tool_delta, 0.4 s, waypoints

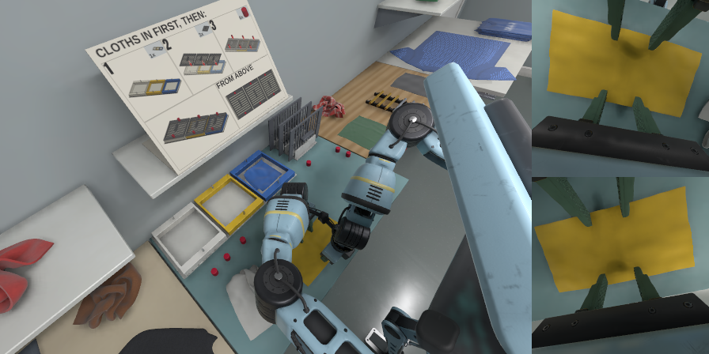R 143 793 323, -15 98 16, 69 -1 72, 47. L 70 793 394, 17 97 -17, -69 -1 -72, 46. Base. Camera 821, -7 76 65, 100 9 0

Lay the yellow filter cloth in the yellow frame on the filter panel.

R498500510500501501500 L498500513500500500500 B500500500
